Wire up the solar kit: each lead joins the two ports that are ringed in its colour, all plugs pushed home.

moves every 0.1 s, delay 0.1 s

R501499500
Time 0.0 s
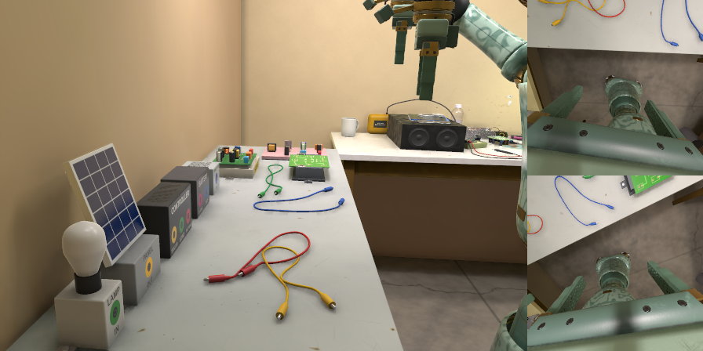C515 R584504532500600500528499596110e633465582 L573517454499600500528500596110e583475384

R501497500 L501497500
R502491499e503491498 L502491500e507486499
R502483499e505482496 L502483499500500501500e511474499
R503476499500500501500e507476495 L502476499e512469499
R502473499e507474494 L502472499e512468500
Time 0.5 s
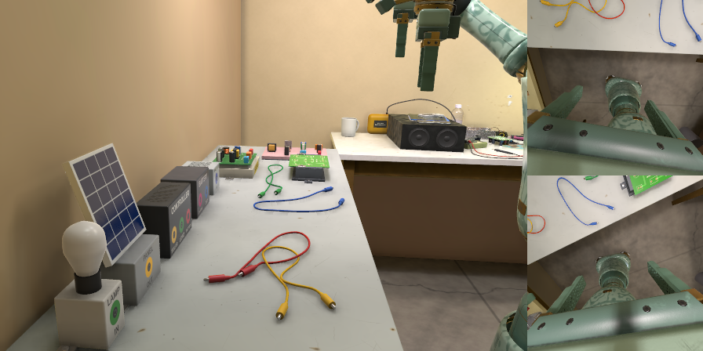C515 R585497532500600500528500596110e636458581 L574510454498600500528500596110e587466384

R500473500e506474493 L501473500e511470501
R500477500e505477494 L500477500e509474501
R500481500e504480496 L500481500e506478500
R500481500e504479496 L500480500e506477500
R500478500e504478495 L500479500e507475501
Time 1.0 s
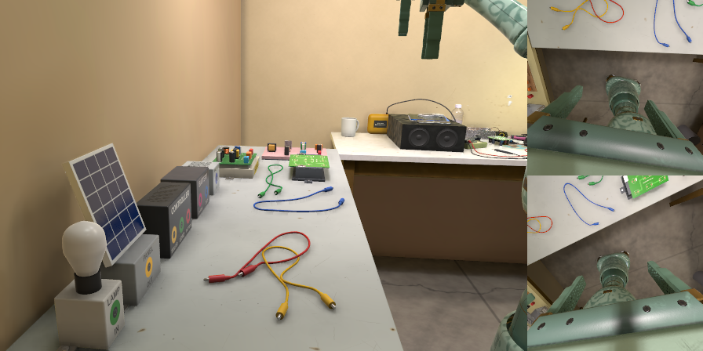C515 R585484532500600500528500596110e638445578 L574497454499600500528500596110e592452385

R500479500e504479495 L500479500e507476501
R500482500e503481496 L500482500e505479501
R500483501e503481497 L500483501e504479501
R499486501e502482498 L499486501e504479501
R499493500500500500500e500489499 L499492500e503486500
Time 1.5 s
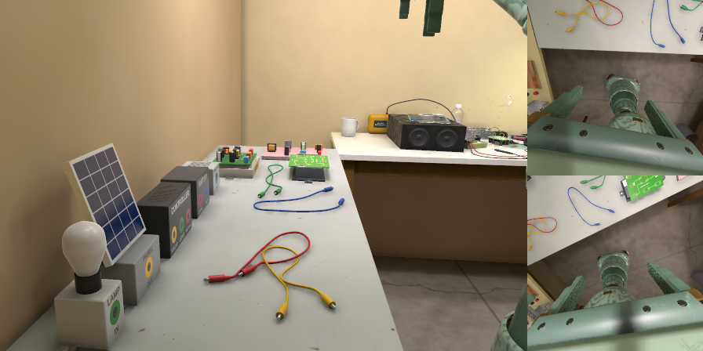C515 R584475532500600500528500596110e640434576 L574488454499600500528501596110e595439386

Le501495500
hold
hold
L501499500
hold
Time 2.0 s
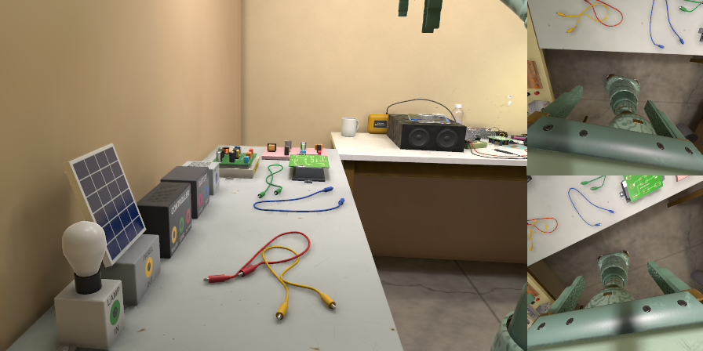C515 R584475532500600500528500596110e640434576 L573487454499600500528500596110e595438386

hold
B502500501
B505500502
B508499503
B510499504
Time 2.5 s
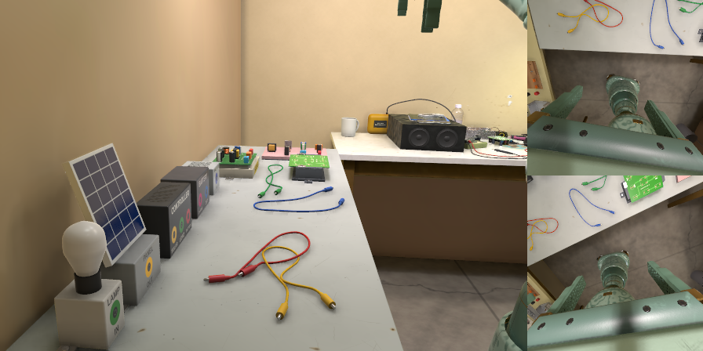C515 R582474532500600500527500596110e638433576 L572487454498600500528500596110e594438386

B512499505
B513499505
B516498506
B518498507
B520498508
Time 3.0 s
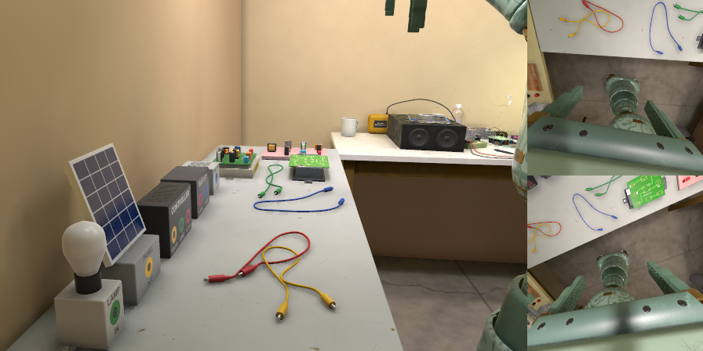C515 R573474533500600500525500597110e628433578 L565487455498600500526500597110e588438387

B521499508
B523498509
B524498509
B525498510
B526498510
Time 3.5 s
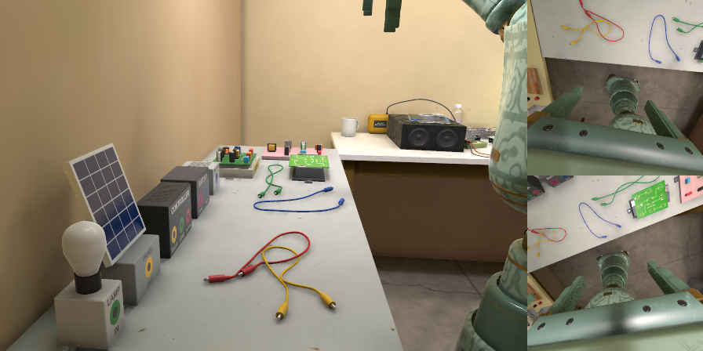C515 R559474534500600500522500598110e613433581 L554487455499600500522500597110e579438388

B527498511
B528498511
B529498511
B528497511
B528497511
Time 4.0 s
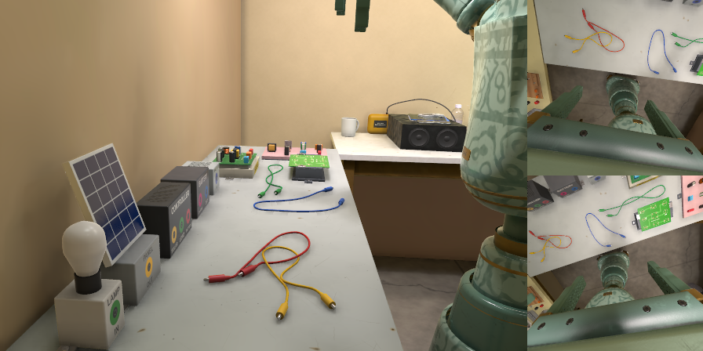C515 R543474534500600500518500598110e594433583 L540487455499600500518500598110e569438389

B528498511
B528498511
B527498510
B526498510
B525498510
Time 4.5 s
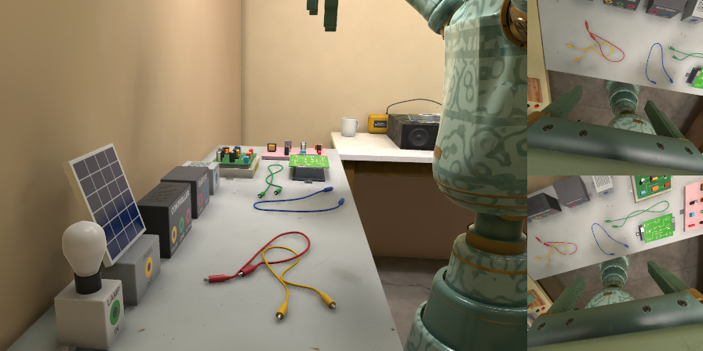C515 R526474533500600500514500599110e576433584 L527487455499600500514500599110e558438390

B523498509
B522498509
B521498508
B520498507
B517498507
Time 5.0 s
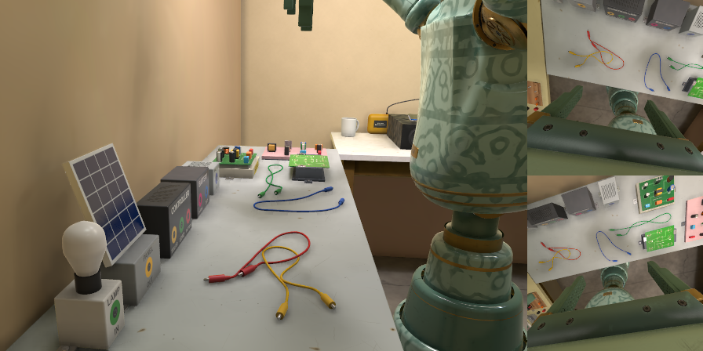C515 R513474533500600500511500599110e561433585 L517487454499600500511500599110e550438390

B515499506
B513499505
B511499504
B509499504
B507500503
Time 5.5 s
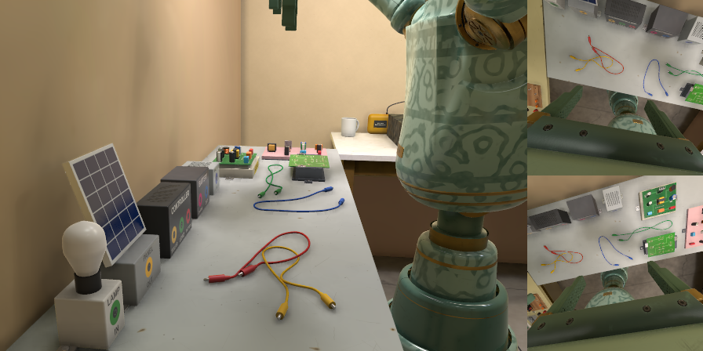C515 R506474532500600500509500600110e553433585 L511487453499600500509500600110e545438390

B504500502
hold
hold
hold
hold
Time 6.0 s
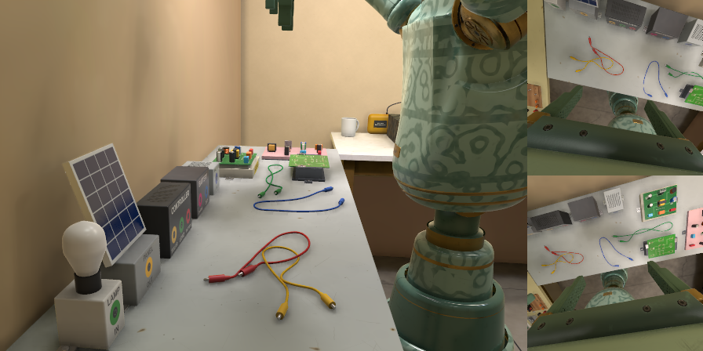C515 R505474532500600500508500600110e551433585 L510487453499600500509500600110e544438390

hold
hold
hold
R502504503 L499504498500500500460
R504511508500501500500 L497510496500499501460
R506522515500502501500 L494520492500498502460
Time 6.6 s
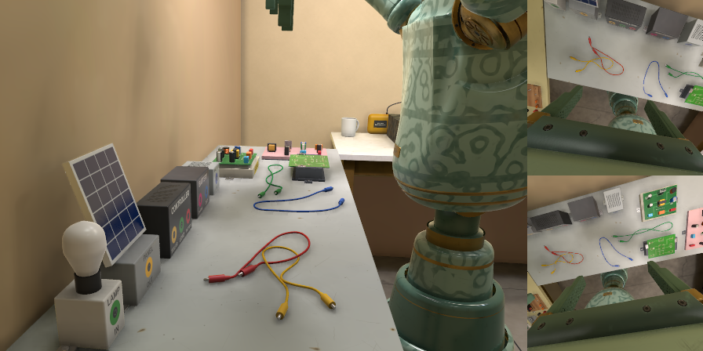C515 R505476532500600500509500600110e552435587 L509489452498600500509501600089e544440389

R509531521500502501500 L491530487500497502460
R511540528500503501500 L487540483500496502460
R513547532500504502500 L484547480501495503489
R514550534500504502500 L484550479501495504500
R515550534500504501500 L484550478500495504500
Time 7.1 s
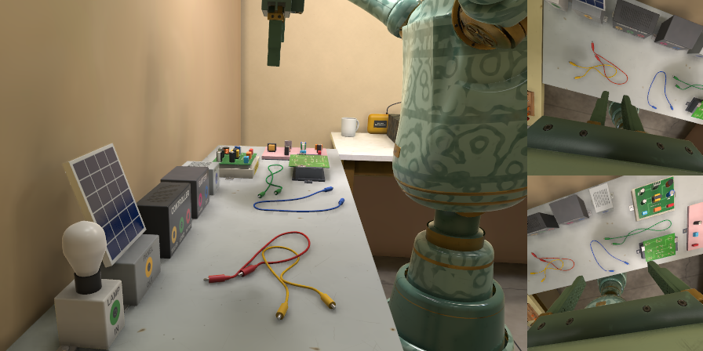C515 R511497546497600500514500599110e557448606 L503509444494600500501500600024e542454381

R515550534501504501500 L484550478500495504500
R515551535501504501500 L483551478500495505500
R514550535500504501500 L483552478500495505500
R514549534500504502500 L483552478500495504500
R513545531501503502500 L483551478500495504500
